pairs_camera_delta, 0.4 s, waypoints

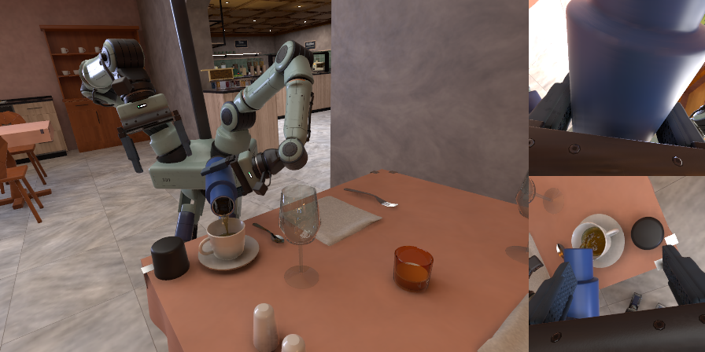R -209 -37 608, 35 93 2, -91 35 -22, 94. L -133 23 780, -92 34 20, -40 -82 -41, 77. Camera 1156, -7 -94 -34

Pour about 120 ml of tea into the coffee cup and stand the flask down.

R: position x=+0 y=+0 z=+0 | L: position x=+1 y=+15 z=+7 rotation rx=-7.8 ry=+1.0 rz=-1.2 grip=-10
